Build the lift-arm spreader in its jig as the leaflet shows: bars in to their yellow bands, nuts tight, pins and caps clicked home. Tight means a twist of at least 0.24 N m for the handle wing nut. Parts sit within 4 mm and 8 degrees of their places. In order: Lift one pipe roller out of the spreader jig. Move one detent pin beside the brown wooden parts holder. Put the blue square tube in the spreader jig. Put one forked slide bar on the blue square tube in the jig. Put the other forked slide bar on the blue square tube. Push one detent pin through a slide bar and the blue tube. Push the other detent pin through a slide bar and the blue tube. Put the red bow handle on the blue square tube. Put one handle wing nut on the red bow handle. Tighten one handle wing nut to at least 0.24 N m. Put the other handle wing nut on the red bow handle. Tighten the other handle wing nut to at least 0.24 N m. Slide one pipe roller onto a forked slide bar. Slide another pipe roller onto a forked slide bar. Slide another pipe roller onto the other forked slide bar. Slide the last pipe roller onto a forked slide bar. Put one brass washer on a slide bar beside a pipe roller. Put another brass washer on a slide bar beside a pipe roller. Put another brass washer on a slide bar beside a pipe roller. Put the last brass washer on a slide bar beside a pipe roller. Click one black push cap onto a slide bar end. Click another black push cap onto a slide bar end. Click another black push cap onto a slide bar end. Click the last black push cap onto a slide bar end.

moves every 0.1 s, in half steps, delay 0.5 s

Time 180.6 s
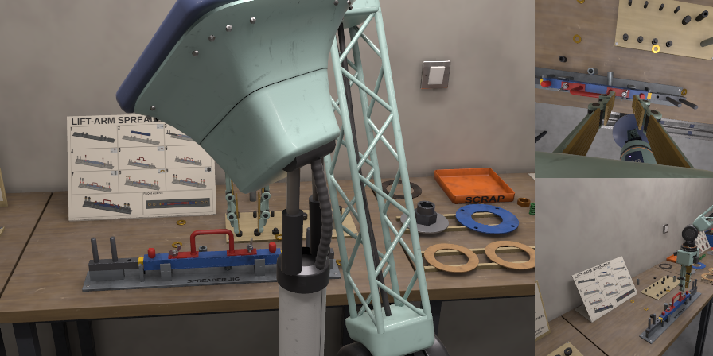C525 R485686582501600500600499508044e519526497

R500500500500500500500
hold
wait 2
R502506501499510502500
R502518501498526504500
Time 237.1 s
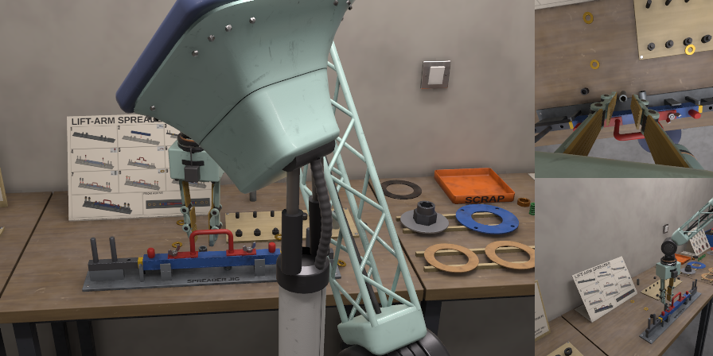C525 R456702594501600499598499481037e500540516

R500542500
R500524500
R501510498
hold
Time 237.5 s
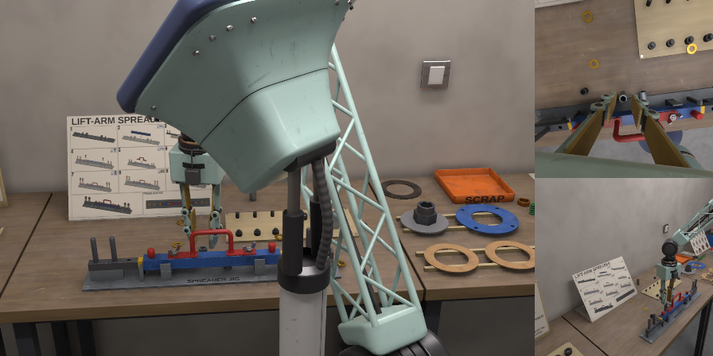C525 R456705593500600500598500481037e499540516

hold
R499500502500500500463
hold
hold
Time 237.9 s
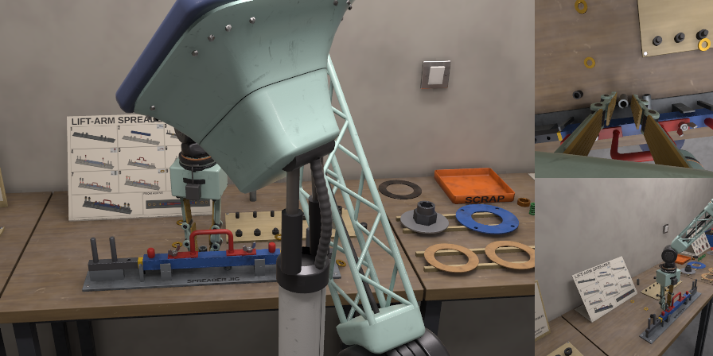C525 R456713593500600500598500481037e497544521

hold
hold
hold
R500494500
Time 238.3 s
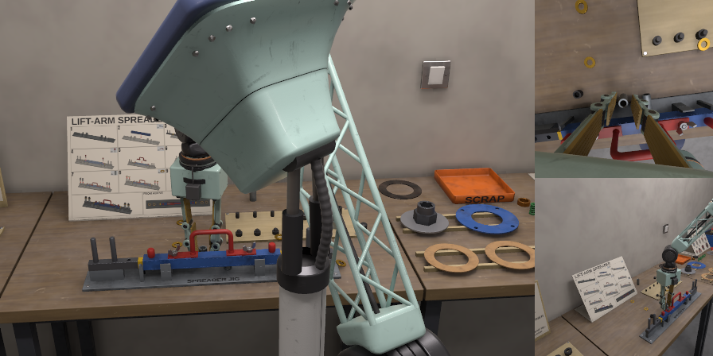C525 R456712593500600501598500481037e497544520

R500468500
R503434499
R510402498500502500500
R521390499498506499500
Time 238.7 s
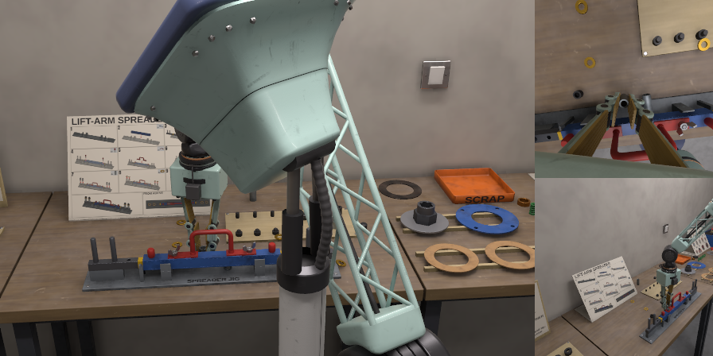C525 R456713593500600501598500481020e497544521

R548394497498516499500
R576412495498526499500
R602440492497532501500
R615464492496536498500
